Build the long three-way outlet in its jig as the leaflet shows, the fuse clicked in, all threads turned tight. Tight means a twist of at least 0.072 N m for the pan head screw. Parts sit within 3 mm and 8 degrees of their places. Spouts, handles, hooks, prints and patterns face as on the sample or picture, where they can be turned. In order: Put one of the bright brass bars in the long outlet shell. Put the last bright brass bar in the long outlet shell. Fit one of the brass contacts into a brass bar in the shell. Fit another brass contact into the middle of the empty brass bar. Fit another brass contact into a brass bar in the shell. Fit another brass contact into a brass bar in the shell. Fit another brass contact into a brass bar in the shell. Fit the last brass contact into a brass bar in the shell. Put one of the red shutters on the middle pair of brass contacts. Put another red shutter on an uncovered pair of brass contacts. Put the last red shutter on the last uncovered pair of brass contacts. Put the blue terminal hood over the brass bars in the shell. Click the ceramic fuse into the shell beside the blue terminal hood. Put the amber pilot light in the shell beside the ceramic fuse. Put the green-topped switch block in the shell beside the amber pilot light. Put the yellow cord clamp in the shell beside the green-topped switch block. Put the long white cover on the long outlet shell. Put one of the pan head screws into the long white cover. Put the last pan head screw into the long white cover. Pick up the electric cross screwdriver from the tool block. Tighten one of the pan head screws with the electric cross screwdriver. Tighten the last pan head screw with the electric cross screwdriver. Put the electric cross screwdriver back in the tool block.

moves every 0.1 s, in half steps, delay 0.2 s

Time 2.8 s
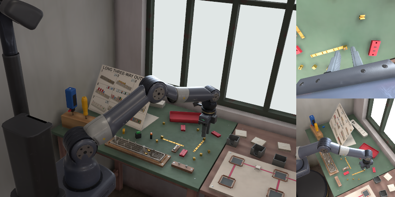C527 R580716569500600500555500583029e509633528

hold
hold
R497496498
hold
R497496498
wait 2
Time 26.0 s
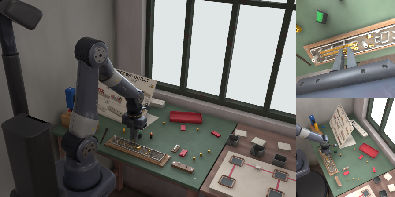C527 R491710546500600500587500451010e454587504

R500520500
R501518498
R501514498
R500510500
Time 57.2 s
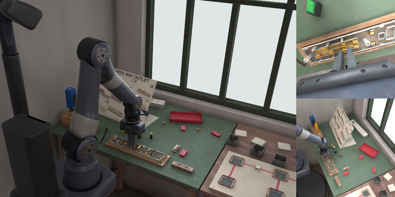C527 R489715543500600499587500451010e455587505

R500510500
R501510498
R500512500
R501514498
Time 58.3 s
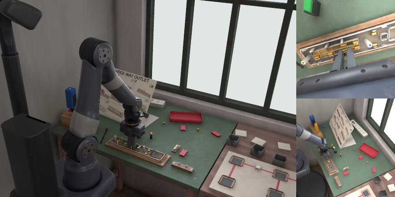C527 R488717543500600500587500451010e457588507

R500500500500502500506
R501500498500500500500
hold
hold
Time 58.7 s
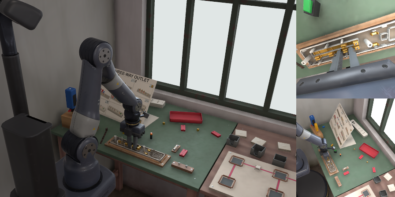C527 R488717543500600500587500451018e457588507

hold
R500486500
R500472500
R504458505
R515452517500500500512
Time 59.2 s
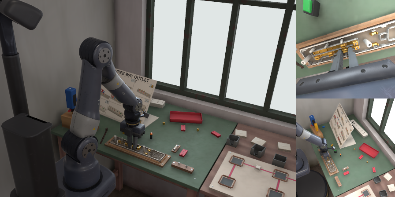C527 R489717542500600500587500451016e456588506

R537462545500502500500
R562476572500504500500
R577492590499506502500
R579502596500506500500
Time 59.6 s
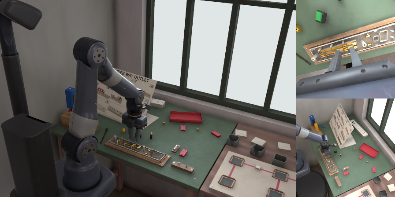C527 R492707547500600500587500450028e453587504

R581506597500506500500
R579508596501508498500
R581508597503508499500
R580508599503508499500
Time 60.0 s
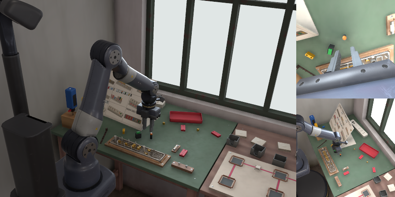C527 R509707568499600499585500447028e466594518

R573514599501506498500
R563522599501506498500
R539528588
R516530572501502498500
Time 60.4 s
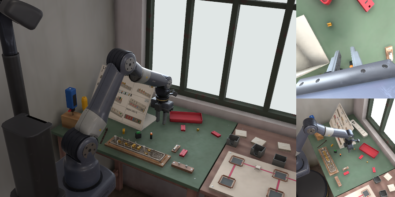C527 R526709590499600499581500442028e478607534

R501524547501502498500
R496516524
R496506509
hold
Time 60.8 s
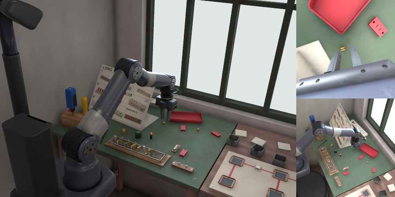C527 R531716605500600499580500440028e484620545

R498498499
hold
hold
hold
hold
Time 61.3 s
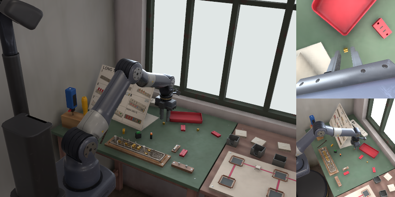C527 R530717607500600500580500440028e484620546

R499498497
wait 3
R501504498500502500500
R501510498500504500493
R499514497500504500500
R498514499500504500500
R498512499
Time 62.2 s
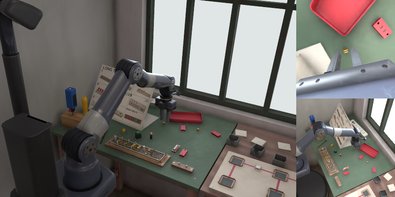C527 R530718607500600500579500439028e484621546

R498510499
R499506497
R501504498
hold
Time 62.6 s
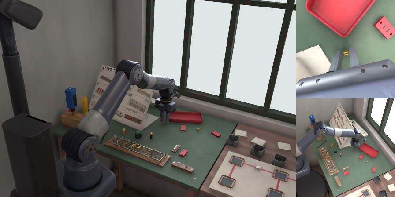C527 R530721607500600499578500437021e484622547

hold
R498498499502500501479
hold
hold
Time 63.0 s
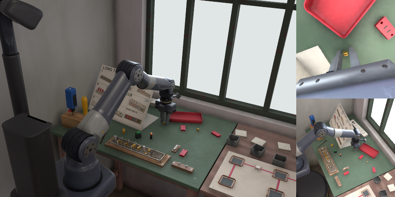C527 R530722607500600499578500437021e485623547

hold
hold
hold
R499492497
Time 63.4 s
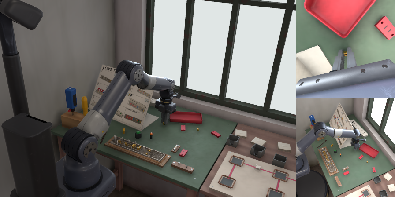C527 R530722607499600500578501437011e485623547

R502484494
R504474481
R501466464
R483458440500496500500
R464454419498494499500
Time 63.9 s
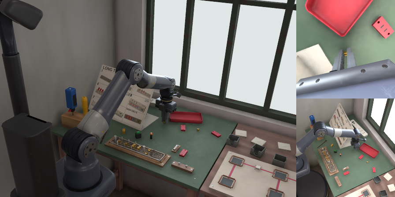C527 R531719605499600500578500437010e484620545

R441462410498492499500
R421476414499492502500
R413484418499492502500
R411486418500492500500
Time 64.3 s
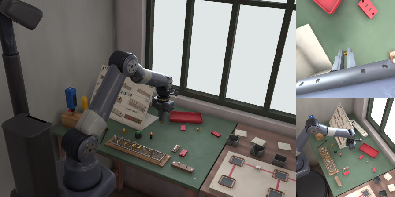C527 R524710590500600500580500441010e477606534

R409488417500492500500
R409490417499490502500
R408492419499492502500
R411496421499494502500
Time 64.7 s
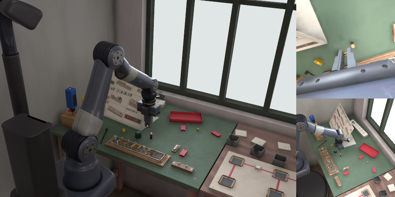C527 R505707572500600500584500445010e464594520

R428504435499494502500
R448512452
R469514471
R488510489
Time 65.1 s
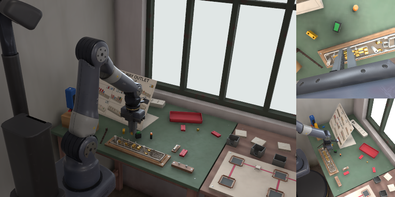C527 R488706557500600500586500450010e452587507

R498506499500498500500
hold
R501500498500500500500
hold
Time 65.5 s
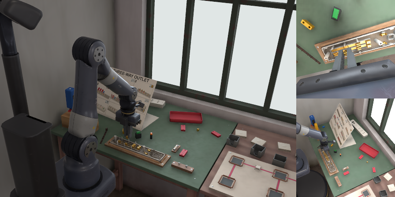C527 R483709552500600500587500451010e451587505

hold
hold
R500500500
hold
R500500500
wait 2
R500510500
R500520500
R500524500
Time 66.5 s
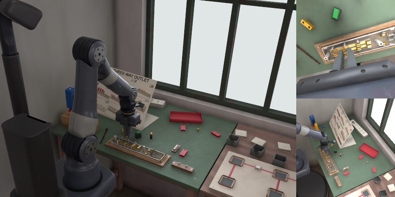C527 R483709552500600500587500451010e451587505

R501522498
R501520498
R500518500
R500514500
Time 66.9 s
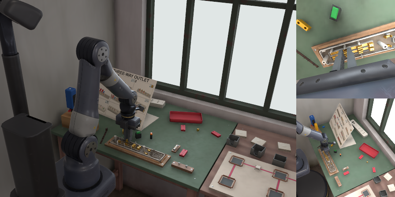C527 R483714552500600500587500451010e454588509

R500510500
R501510498
R501510498
R501512498
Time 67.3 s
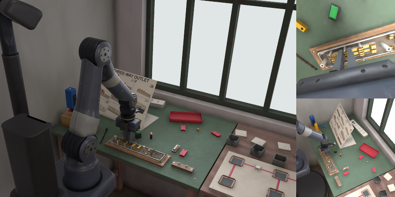C527 R482717553500600500587500451010e455589511

R500516500
hold
hold
hold
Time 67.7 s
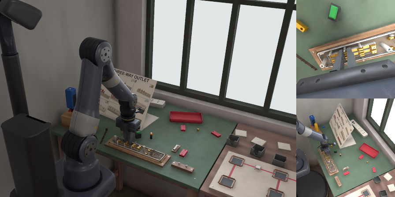C527 R483717553500600500587500451010e456589512

R499510497
R499504497
R499502497
R500500500500500500510
R500500500500500500506
hold
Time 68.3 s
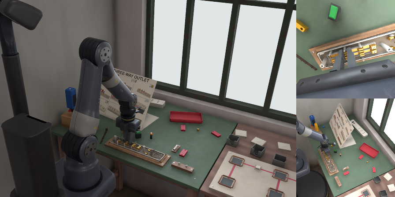C527 R483717553500600500587500451010e455589512

R499500497
hold
hold
hold
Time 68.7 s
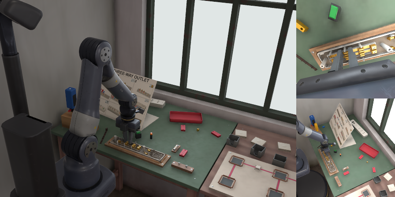C527 R482717552500600500587500451016e455589512

R500486500
R503472499
R506460502500498500500
R517454507500492500512
R550462520500484500500
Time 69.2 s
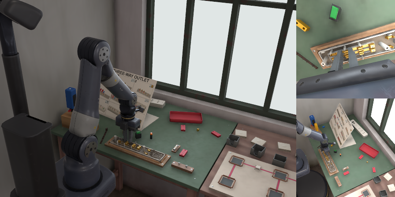C527 R483714552500600500587500451016e454588509

R584474534500474500500
R604490543500466500500
R609502546500458500500
R609508546500454500500
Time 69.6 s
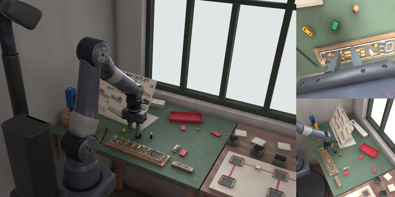C527 R493706557500600500592500462028e456588509

R613508547500450500500
R613508547501448498500
R613508547501446498500
R612508546501446498500
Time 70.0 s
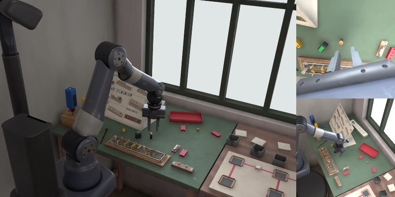C527 R516707567499600500600501494028e470596519

R612508546501446498500
R611508548501446498500
R611508548501450498500
R606510544501458498500
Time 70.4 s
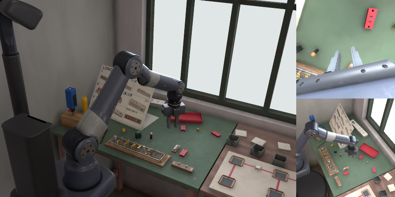C527 R541710578499600500594501534028e486608529

R602512542501462498500
R589516537501470498500
R573522531501478498500
R542518520501488498500
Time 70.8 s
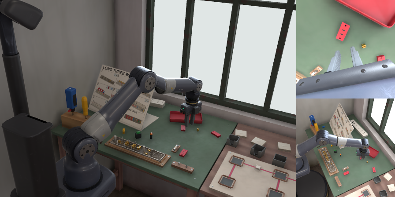C527 R564712588499600500577501563028e501629537

R519514508501494498500
R505504503
hold
hold
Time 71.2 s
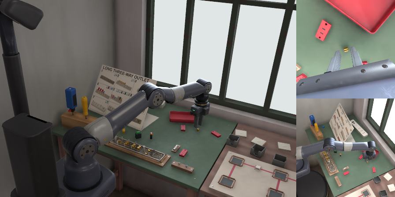C527 R574717592499600500570501572028e508647541

R498498499
hold
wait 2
R497496498
hold
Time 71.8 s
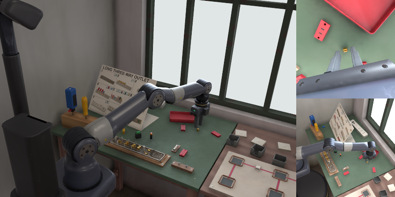C527 R574717592499600500570501572028e508647541

hold
hold
R498504499500504500500
R498510499500510500493
R497514501500512500500
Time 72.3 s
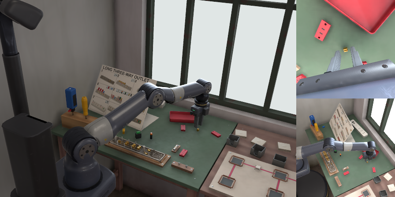C527 R574717592499600500570501572028e508646541

R496516499500512500500
R497514498
R498510499
R500506500
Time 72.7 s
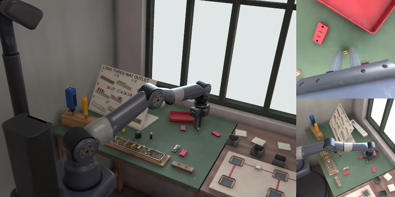C527 R574720592499600500575501566021e508647541

hold
hold
R499498497501500498479
hold
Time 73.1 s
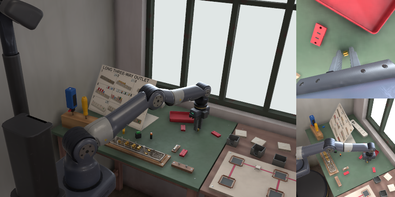C527 R574722592499600500576501565021e508648541

hold
hold
hold
hold
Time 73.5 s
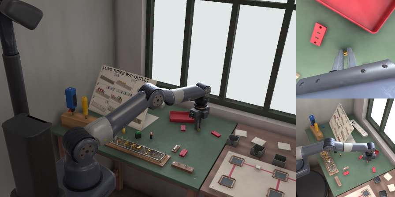C527 R574722592500600500576500565011e508647541

R497490498500502500500
R492480497
R479468492500506500500
R459462486500512500500
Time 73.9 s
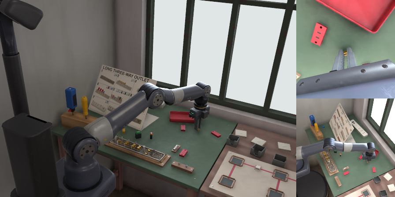C527 R574720592500600500576500565011e508647541

R431464477500520500500
R408470468500526500500
R393478462499532502500
R383484458499538502500
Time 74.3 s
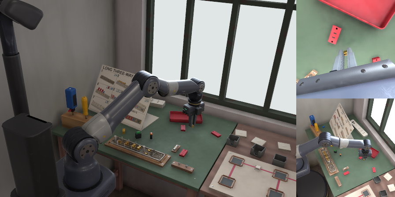C527 R563714589500600500583500556011e502631538

R380490456499542502500
R382490457499544502500
R382490457499548502500
R380488458499548502500
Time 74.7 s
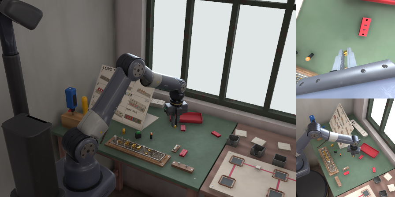C527 R542710581500600500594500533011e486610531

R383488458499548502500
R382490457499548502500
R383490458499546502500
R382490460501544503500
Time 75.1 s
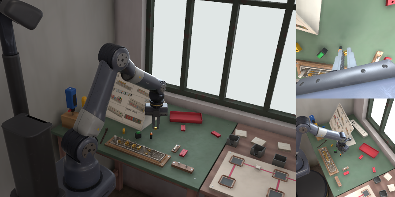C527 R513708571500600500600500494011e471597522

R382490460501540503500
R385494459499536502500
R399502464499528502500
R420510471500518500500
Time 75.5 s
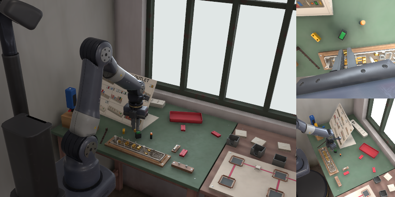C527 R491706564500600500594500466011e456589512

R454514483499510502500
R481512492499506502500
R497508498
R500504500
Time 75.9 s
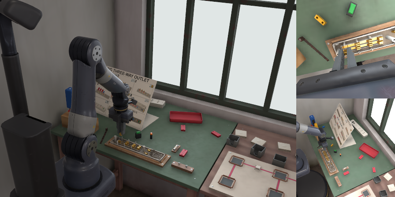C527 R474708557500600499588500452011e448586505

hold
hold
hold
hold
hold
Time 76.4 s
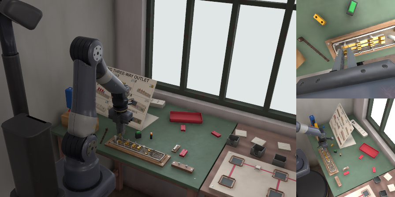C527 R473709557500600499587500451011e448587506

R503500499
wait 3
R501510498
R499520497
R498524499
R500522500
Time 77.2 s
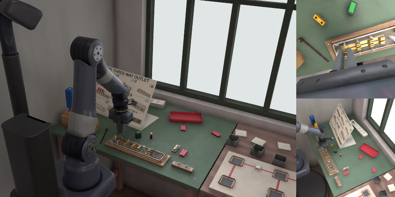C527 R474709557500600499587500451011e449587507

R500520500
R501518498
R501514498
R501510498
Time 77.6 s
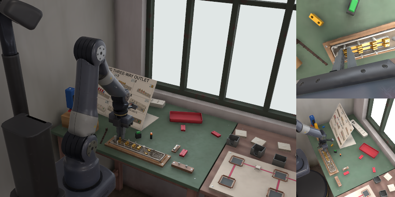C527 R474715557500600499587500451011e451588511

R500508500
R500510500
R501512498
R501514498
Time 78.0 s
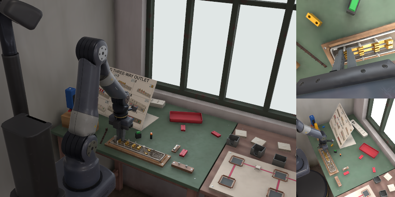C527 R474717557500600499587500451010e452589513

R501516498
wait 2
R501510498
R501504498
R501502498
R501500498500500500510
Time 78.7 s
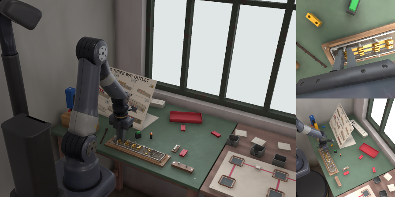C527 R474717557500600499587500451010e452589513

R501500498500500500506
hold
hold
hold
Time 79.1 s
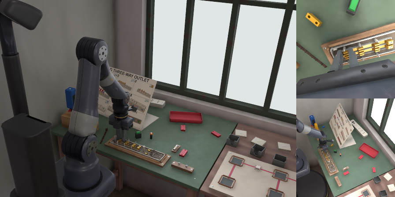C527 R474717557500600499587500451019e452589513

hold
R500488500
R501474498
R504458498
R515450496500500500524
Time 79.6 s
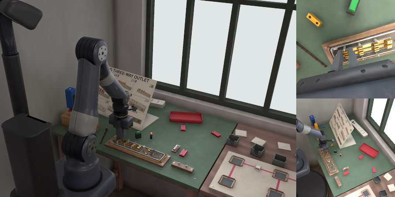C527 R474715557500600499587500451016e452589513

R547458489
R577476480
R596492477
R604504477
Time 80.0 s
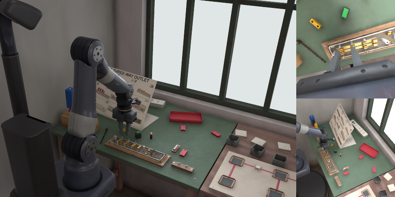C527 R481706556500600499587500451034e450587505

R605510475500498500500
R606512474
R606512474
R609514473
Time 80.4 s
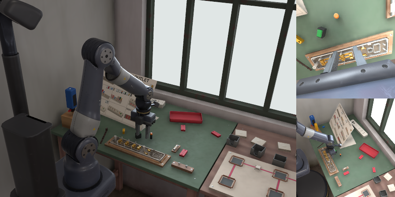C527 R503707551499600500588501452040e459589508

R608514475
R606514474
R605516475
R602518476
